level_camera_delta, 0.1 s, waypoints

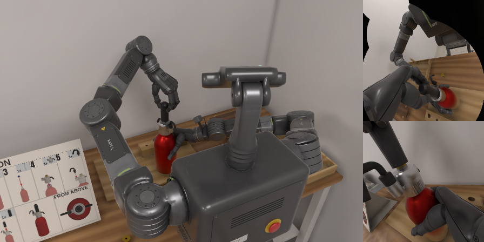R -60 882 963, -70 55 -46, -55 -1 83, 90, tips 15 -3 125, 21 107 122, 4 98 126, -13 99 122, -28 99 105. L -53 685 972, 0 100 0, -88 0 47, 22, tips 15 -27 124, 23 -64 125, 6 -64 125, -10 -43 56, -22 -42 50. Base. Camera 1002, 1 61 79, 100 -1 0

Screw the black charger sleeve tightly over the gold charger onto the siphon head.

R500500500500500499484t500528502i499490503m500483499r500492501l500500500 L499501500500500501485t500495499i500502499m500501499r500500500l500500500 B500500500
